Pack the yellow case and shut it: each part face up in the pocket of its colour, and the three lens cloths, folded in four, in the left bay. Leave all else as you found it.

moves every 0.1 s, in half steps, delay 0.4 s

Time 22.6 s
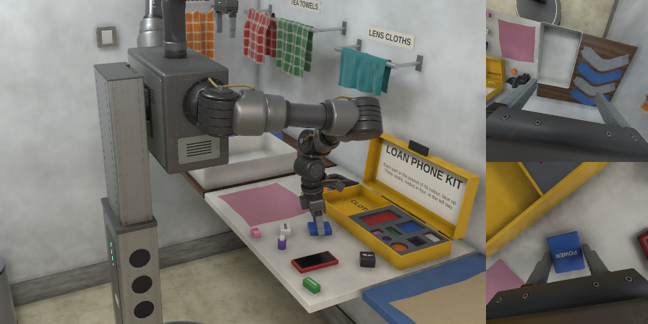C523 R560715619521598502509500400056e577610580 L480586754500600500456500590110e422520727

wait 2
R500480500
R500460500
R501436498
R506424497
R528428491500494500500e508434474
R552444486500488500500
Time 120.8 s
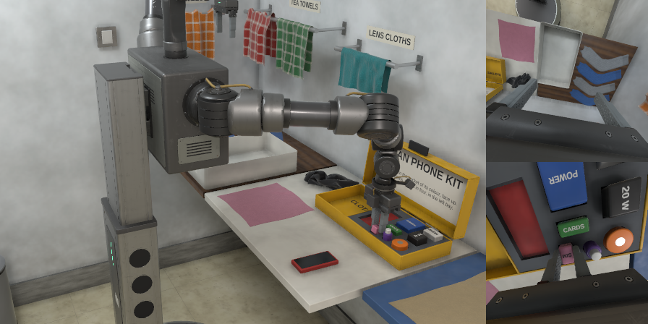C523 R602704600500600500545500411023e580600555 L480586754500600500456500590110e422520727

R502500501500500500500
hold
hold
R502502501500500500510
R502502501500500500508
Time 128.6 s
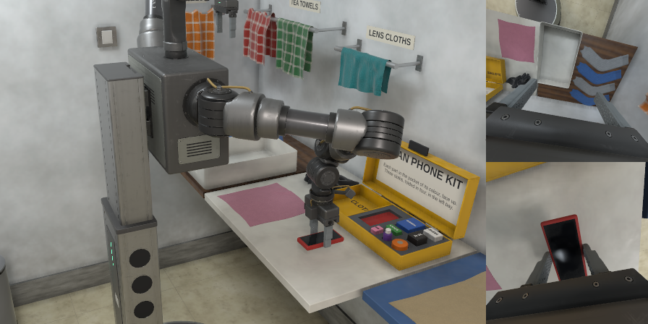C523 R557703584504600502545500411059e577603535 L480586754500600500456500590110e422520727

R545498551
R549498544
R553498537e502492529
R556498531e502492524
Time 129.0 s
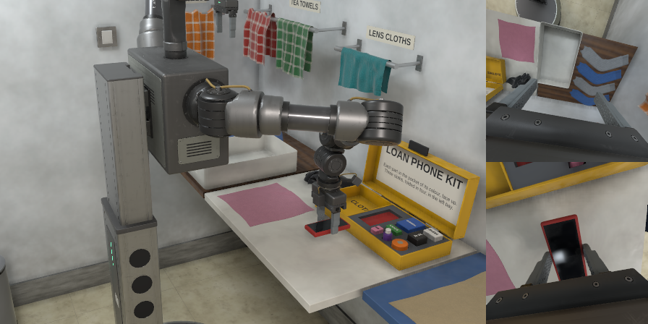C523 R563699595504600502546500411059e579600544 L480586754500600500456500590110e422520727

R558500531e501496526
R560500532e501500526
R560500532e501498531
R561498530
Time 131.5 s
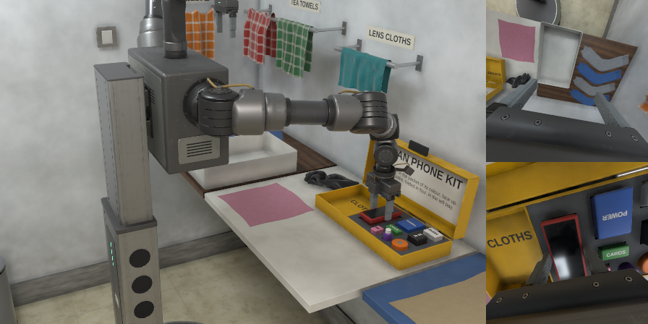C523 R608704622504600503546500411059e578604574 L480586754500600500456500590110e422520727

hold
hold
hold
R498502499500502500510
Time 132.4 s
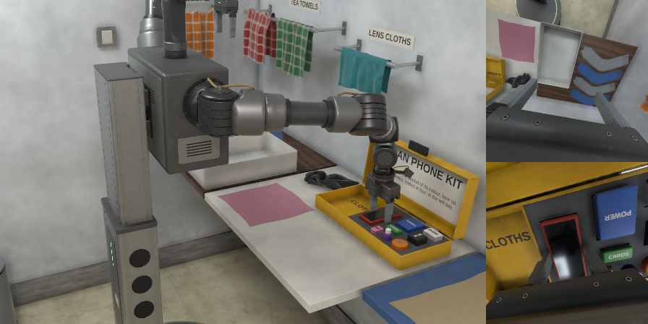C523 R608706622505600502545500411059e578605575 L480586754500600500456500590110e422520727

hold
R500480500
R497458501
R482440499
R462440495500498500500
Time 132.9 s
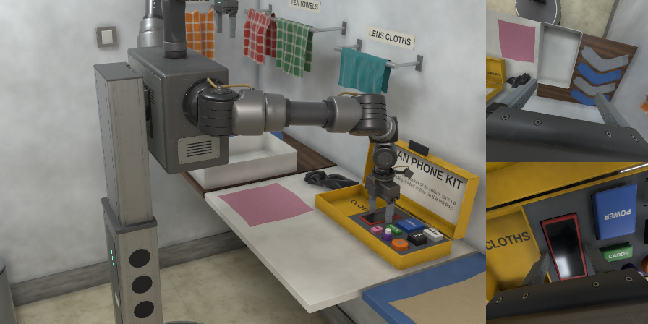C523 R608706622505600502545500411068e578605575 L480586754500600500456500590110e422520727

R453456494
R457478494e502478480
R474494497e501490489
Re500494500
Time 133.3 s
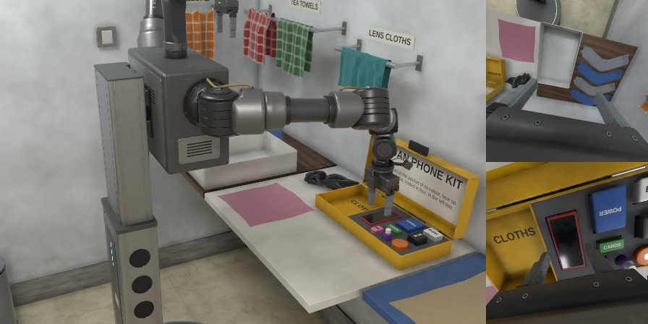C523 R606697622505600502545500411069e579601572 L480586754500600500456500590110e422520727

hold
R500500500
hold
hold
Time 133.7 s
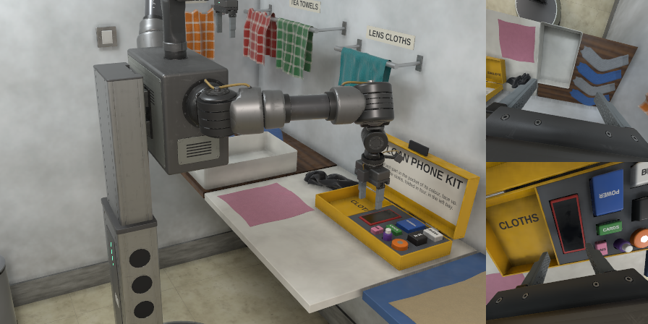C523 R599693621505600503546500411069e579596568 L480586754500600500456500590110e422521727

L496500503500502500500
L490502506499506497500
L481504510499510497500
L472506514500514496500
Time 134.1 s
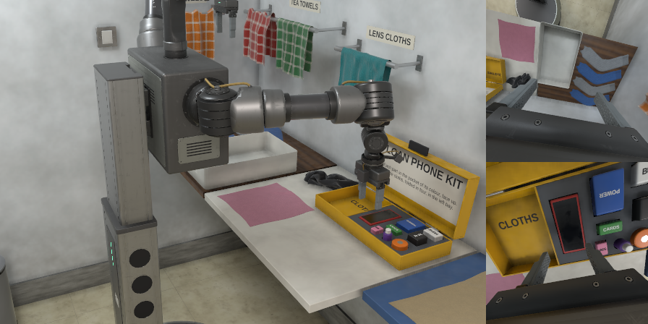C523 R599693621505600503546500411069e579595568 L480586754500600500456500590110e422520727

L465510517499520493500
L462514518499524493500e450514507
L457518519499530493500e446518506
L452524519499534490500e440524510
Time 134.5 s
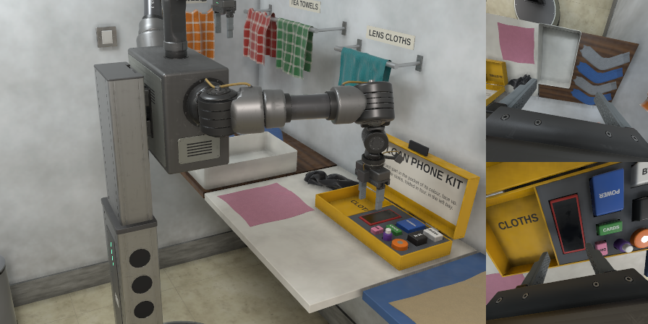C523 R599693621505600503546500411069e579595568 L478587755501600499461501592110e419521728

L451532518498540487500e430534514
L450540515499544486500e428540517
L452548512500550484500e426548521
L456556505501554482500e425558522
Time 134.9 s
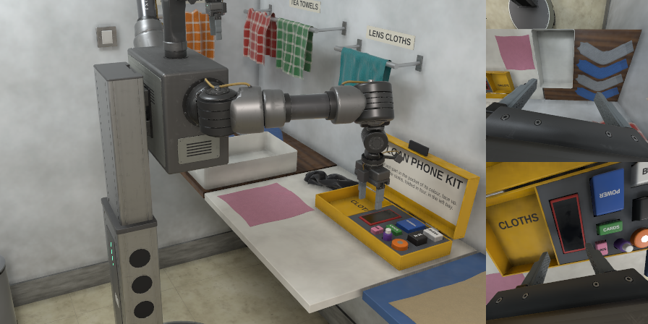C523 R599693621505600503546500411069e579595568 L470590759507600498479503598110e410524729

L465566501500560479500e428570526
L476578493500566475500e431584532
L491588488500568472500
L505600480500570468500
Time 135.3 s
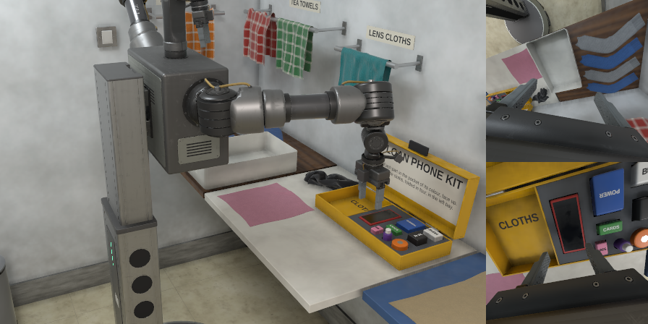C523 R599693621505600503546500411069e579595568 L460599762517598493512505599110e395532733

L526610471499572465500e467626555
L546612459497568464500e491634561
L564612447497568464500e515636563
L580602435500566463500e536628559
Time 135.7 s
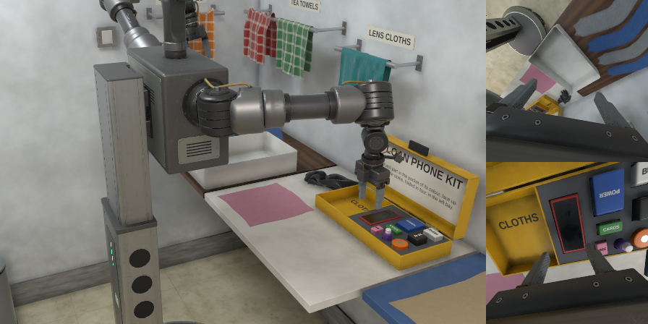C523 R599693621505600503546500411069e579595568 L456616760529594483556498583110e381549739

L591592420502568464500e561624559
L598580408504570464500e583612556
L602570397507574463500e602600551
L600560387510576462500e619582546
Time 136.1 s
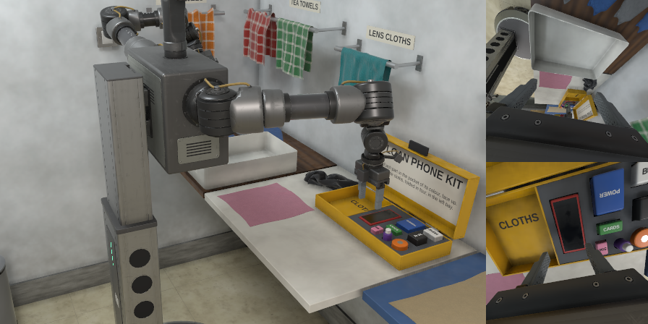C523 R599693621505600503546500411069e579595568 L466638751540584464586480548110e378575751

L595548379513578461500e630564534
L586536376515578460500e639544526
L575528375520580461500e647526516
L561524379522580462500e650508506
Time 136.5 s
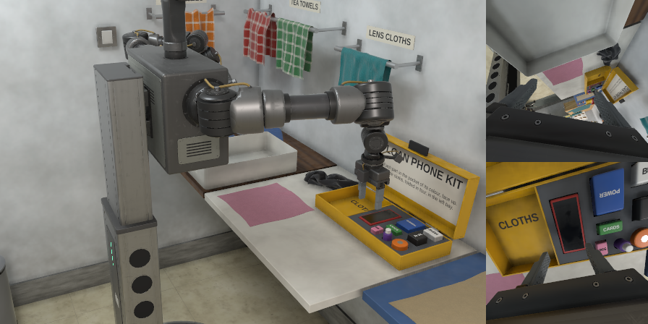C523 R599693621505600503546500411069e579596568 L486655732538575446590456500110e394599763

L549520388523580463500e649486497
L537520397527580465500e646470486
L526518414529576466500e636458478
L516518426529576468500e628448469
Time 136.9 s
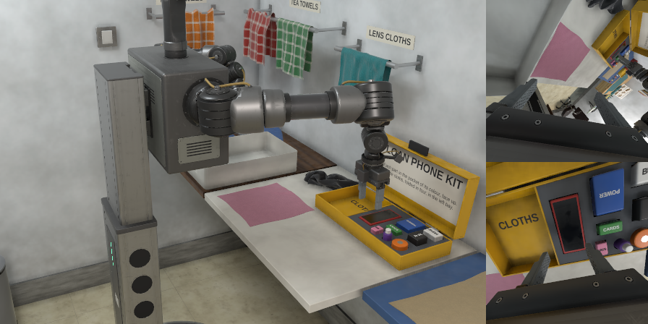C523 R599693621505600502546500411069e579595568 L503662707524574437560438450110e422609768

L506518444529572473500e614438461
L503520458533570475500e607432457
L501518473532566476500e595430446
L500518488531562481500e583432446
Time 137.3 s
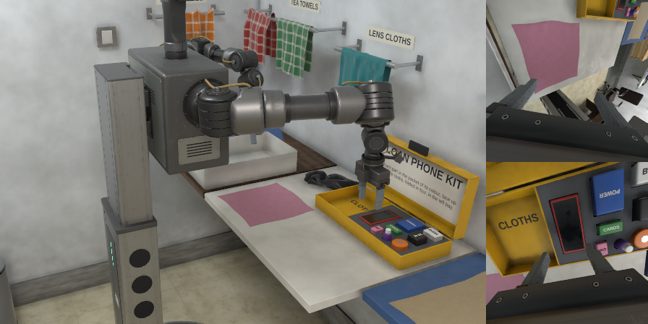C523 R599693621505600503546500411069e579596568 L510666687509581443507442419110e452604766

L500514500530556483500e569428442
L500512509530552487500e562430443
L499510518529548489500e551436442
L502504522526542490500e542440446
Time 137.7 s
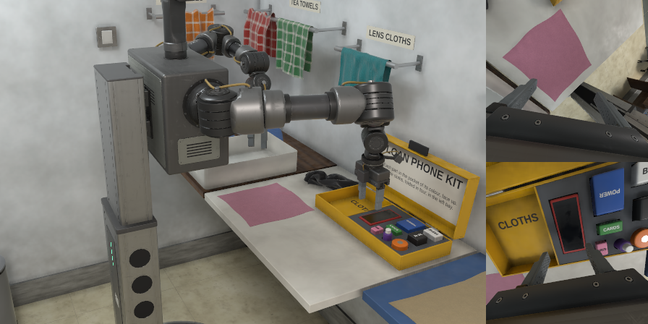C523 R599693621505600503546500411069e579596568 L511671679500592460457464417110e474591756

L501504523525536493500e535448451
L502500524522532494500e527456456
L503500523518526496500e520464461
L503498520515520497500e515470469
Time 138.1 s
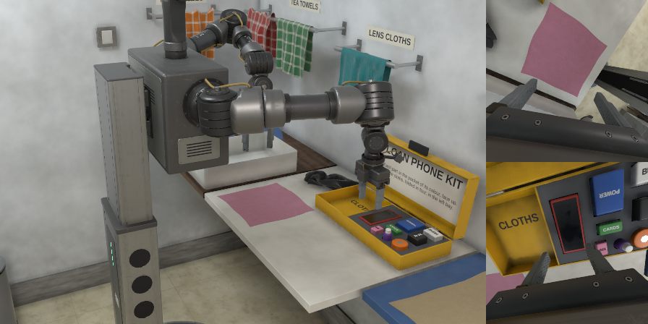C523 R599693621505600503546500411069e579595568 L511673681498598481427486434110e487577745

L501498514511514497500e511478476
L501498510507510499500e507484483
hold
hold
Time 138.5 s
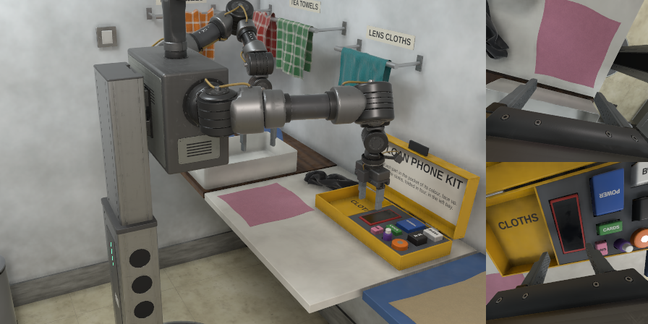C523 R599693621505600503546500411069e579595568 L511673686499600495414497449110e493568736

hold
hold
R487500502500508500495 L496504500501500498495
R473500503500516500500 L492508498
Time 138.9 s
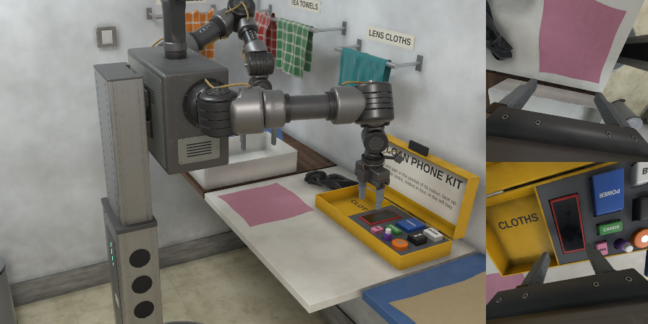C523 R599693621505600503546500411069e579596568 L512673688500600500411500455110e494565732

R459502504502526501500 L489514496
R450502504501532503495 L487518495500500500495
R447504505501536503500 L484520496
R443504507499536502495 L484520496500500500495
R443504507499536502500 L486518497
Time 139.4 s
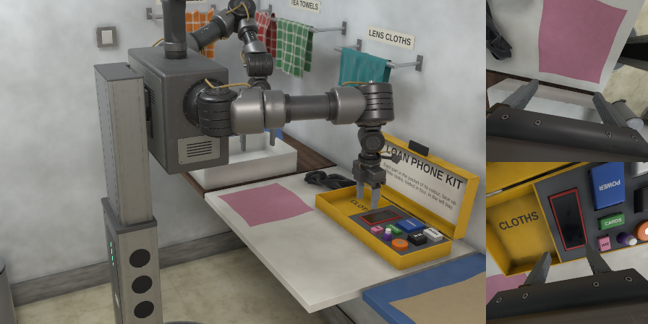C523 R595693622505600502539500408064e579596568 L511674688500600500411500455105e495565732

R443504507499536502495 L486518497500500500495
R444504505502536501500 L484520496
R444504505502536501495 L484520496500500500495e506530506
R446502506501536503500 L484520496e504536514
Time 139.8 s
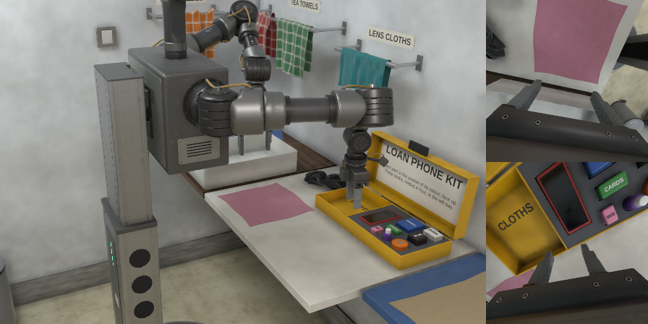C523 R584694623504600502515501401053e579598567 L508678687500600500411500455095e496568732

R443504507499536502495e498496524 L486520497500500500495e504536514
R443504507499536502500e496488528 L486520497
R443504507499536502495e496492528 L484520496500500500495e507514499
R443502507501536503500e495504525 L484518496e505520498
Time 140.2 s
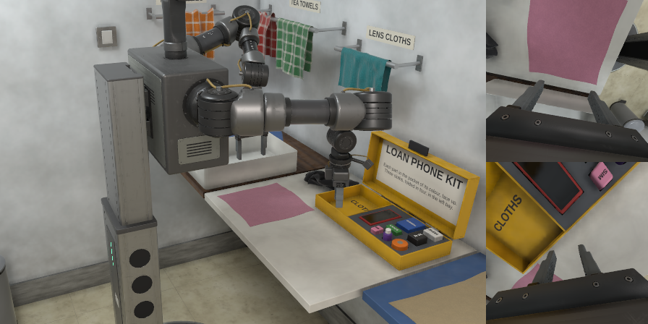C523 R573695624504600501489502401043e579601568 L505682686500600500411500455085e498573733

R445502504501536503497e495508525 L487518495500500500495
R444504505501536503500e494500531 L487518495
R445504508500536500500e492492539 L486520497500500500495
R445504508500536500500e492498535 L484520496
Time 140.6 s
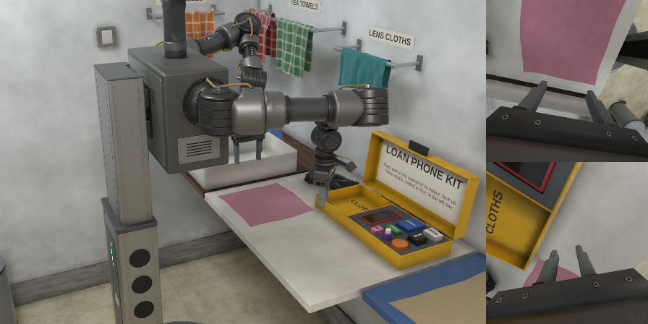C523 R561695626503600500464501407033e579600574 L502686685500600500411500455075e499579734

R443502507501536503500e490508534 L484520496500500500495
R442504504501536503500e491510532 L484520496
R444504505501536503500e490508534 L484520496500500500495
R446506506499536502500e485504542 L486518497
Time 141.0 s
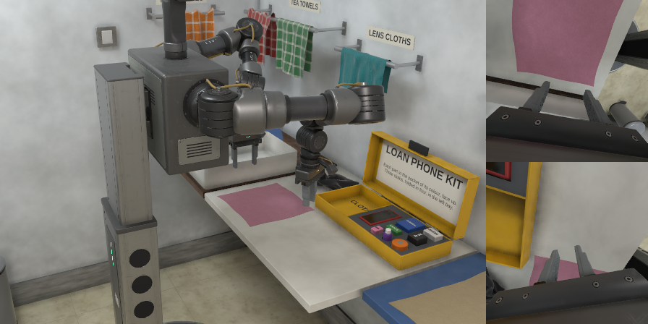C523 R550696627503600500442502419030e577600580 L499690684500600500411500455065e500583733

R445506508499536502500e481496549 L486518497500500500495e503532502
R441514506499532502500e480504548 L482524495e498550508
R440522505502528501500e480522544 L479532493500500500495e501558503
R434534507502516501500e474538550 L471544491e506560494
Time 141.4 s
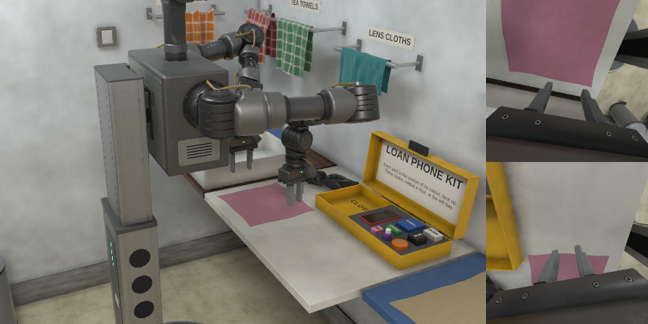C523 R539697628501600500423501436030e575602587 L496694683500600500411500454055e501588733

R426548504500506500500 L462554486500500500495e508570491
R423556502 L458560485e497590494
R426556504 L459558486500500500495e489594496
R442546504 L466548488
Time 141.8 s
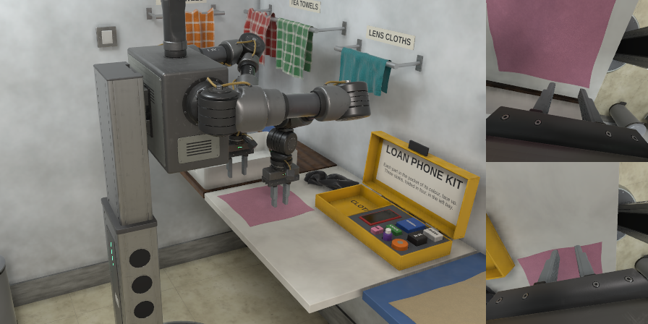C523 R527700629501600501411501454030e571603596 L492700682500600500411500454045e502597734

R460532502 L477532492500500500495
R479518500 L489516496
hold
R500500500
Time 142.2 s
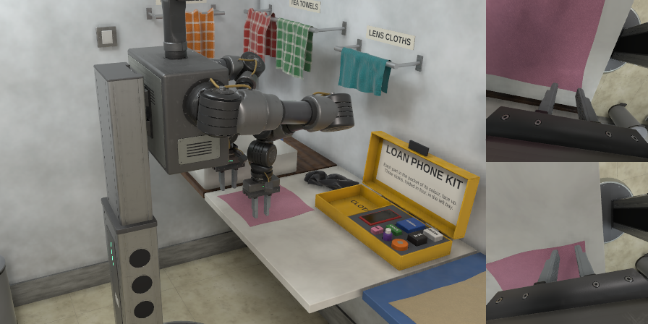C523 R512712630500600500411500455030e563615608 L484712679500600500411500454035e501614732

L500500500
hold
hold
R501502498 L500502500
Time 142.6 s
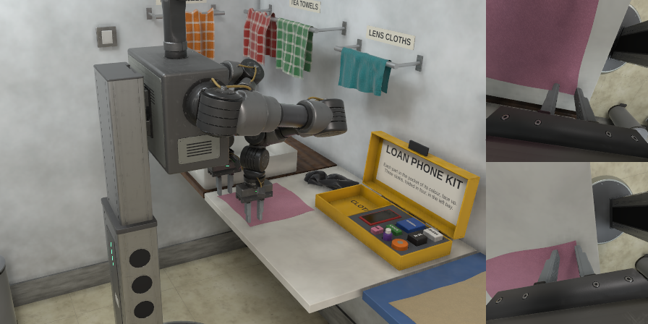C523 R508715630501600500411501454030e559620612 L482715679500600500411500454030e501620732

R500504500 L502504501
R500508500 L502508501
R502510501 L502510501
R502510501 L500510500
R502510501 L502510501
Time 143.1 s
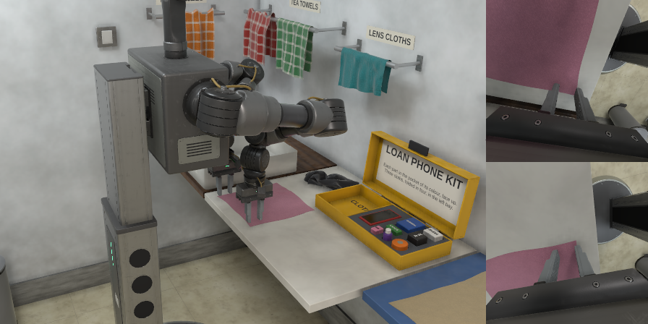C523 R508715630501600500411501454030e560620612 L482715679500600500411500454030e500620732

R500508500 L503508499
R500506500 L502506501
hold
L500504500
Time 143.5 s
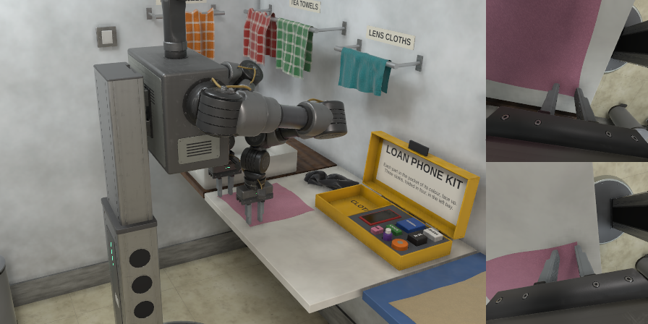C523 R508717631500600500411500455030e560622611 L482717679500600500411500454030e499621732

hold
hold
R500502500500500500496 L500504500500500500496
hold
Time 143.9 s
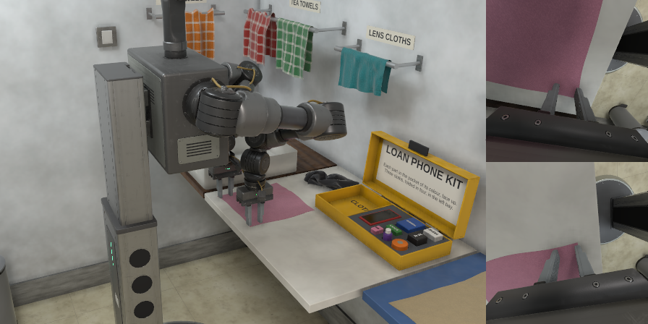C523 R508718631501600500411501454030e559622611 L482718679500600500411500455030e499622733

L500504500500500500496
R500502500500500500496 L500504500500500500496
L500504500500500500496
R500502500500500500496 L500504500500500500496
L500504500500500500496
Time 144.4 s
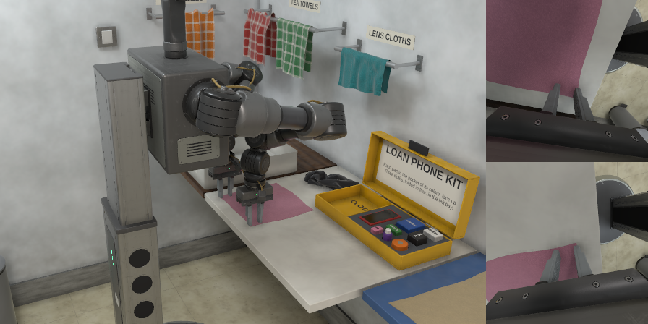C523 R508718631501600500411501454027e559623611 L482718679500600500411500455024e499622733

R500502500500502500496
L502504501500500500496
R500504500500500500496
L500504500500500500496
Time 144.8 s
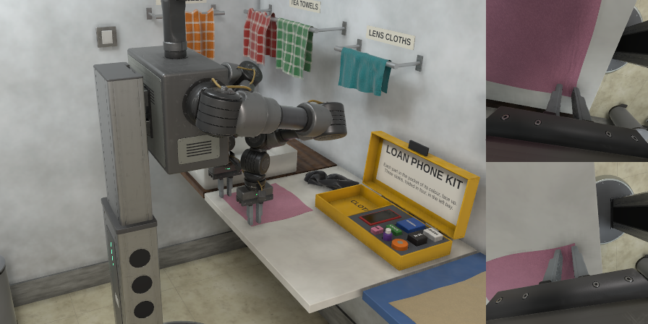C523 R508718631500600500411501454019e559623611 L482718679500600500411500455017e499622732

R500502500500500500497
L500504500500500500497
R501504498500500500497
L502504501500500500497
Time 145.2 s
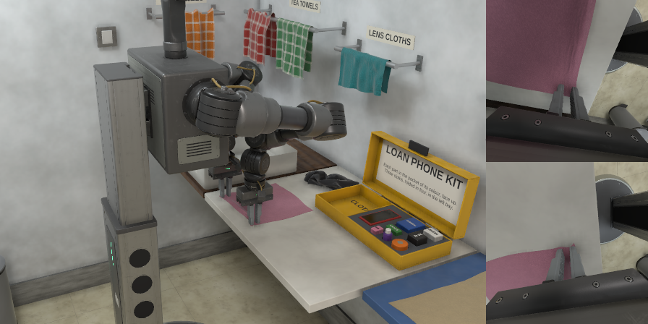C523 R508718631501600500411501455012e559623611 L482718679500600500411500455011e499622733

hold
hold
hold
hold
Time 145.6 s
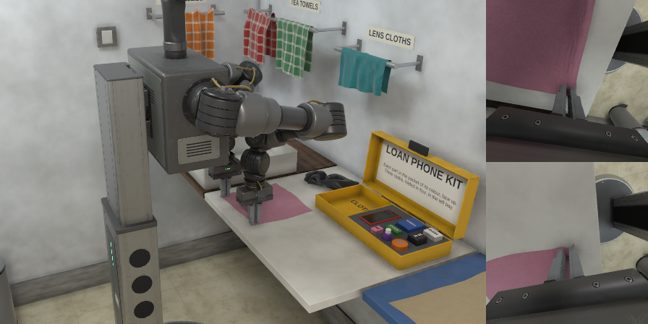C523 R508718631500600501411501455010e560623611 L482718679500600500411500455000e499622732

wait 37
L499502502
L499498502
L502494501
L502490501
L501490498
hold
L500496500
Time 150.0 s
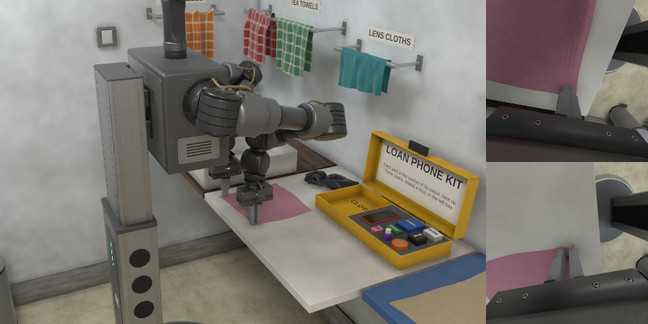C523 R508718631500600501411501455010e560623611 L482717679500600500411500455000e499622733

L500498500
hold
hold
hold
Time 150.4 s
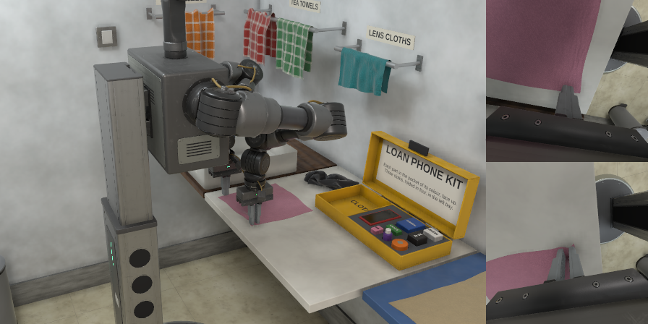C523 R508718631500600501411501455010e560623611 L482716679500600500411500455000e500621732

L503502502500500500540
L505502503500500500540
L509502505500500500540
L510500506500500500540
L513500505500500500540
L511502504500500500540
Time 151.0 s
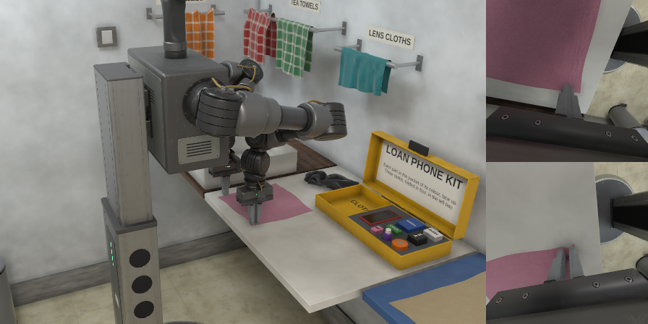C523 R508718631500600501411501455010e560623611 L482716679500600500411500455000e500620732

L509502505500500500537
L507502504
hold
L502500501
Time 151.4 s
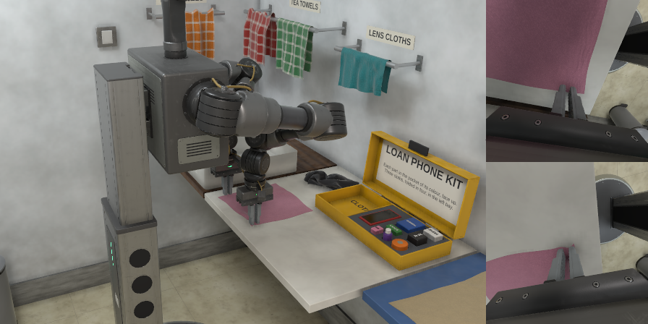C523 R508718631500600501411501455010e560623611 L484716680500600500411500455015e499620734

hold
hold
L500502500
L500504500
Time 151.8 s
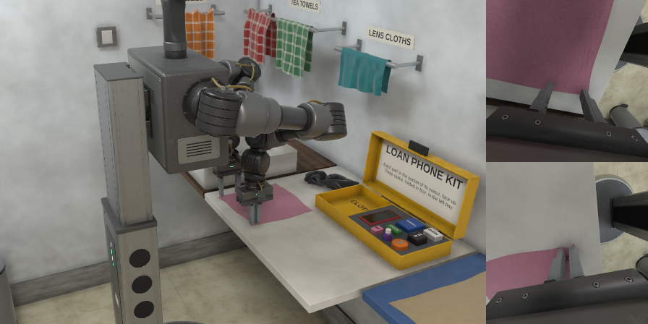C523 R508718631500600501411501455010e560623611 L486716681500600500411500455052e498619735

L500508500
L500508500
L500508500
L500506500e495510502
Le495510502
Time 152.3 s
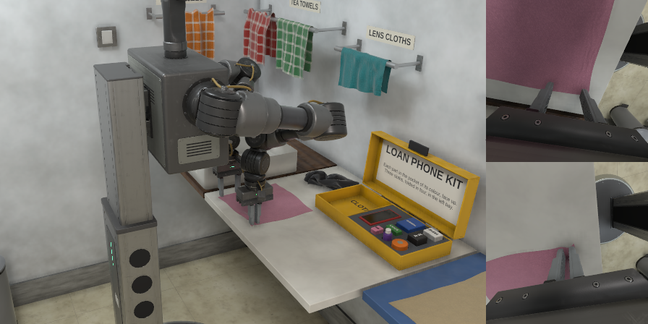C523 R508718631500600501411501455010e560623611 L486717681500600500411500455052e498620735

hold
hold
R500504500500500500495 L500504500500500500490
R500504500500500500495 L500504500500500500490
